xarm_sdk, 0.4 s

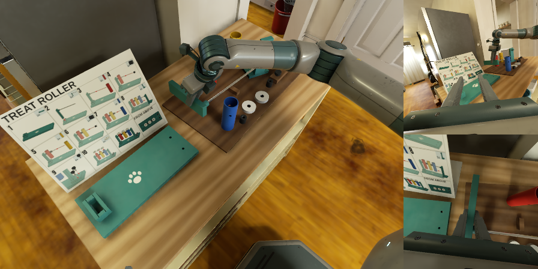R 762 -139 982, 33 1 -94, -5 -100 -3, 19. L 498 351 1066, 78 -62 -4, -62 -78 -8, 44. Base. Camera 358 244 1623, 37 -40 -84, -73 -68 0
right.set_servo_cartesian([762.0, -139.5, 982.2, -178.2, -19.2, -3.2])
right.set_gripper_position(129)
left.set_servo_cartesian([498.0, 350.5, 1066.0, -118.8, -84.8, -99.9])
left.set_gripper_position(295)
base.move(0.0, 0.0, 0.0)

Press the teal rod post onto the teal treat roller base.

right.set_servo_cartesian([747.2, -111.8, 1066.4, -174.9, -9.1, -19.0])
right.set_gripper_position(0)
left.set_servo_cartesian([550.8, 266.5, 1047.3, -38.3, -87.0, -191.4])
base.move(-0.1, 0.0, 0.0)
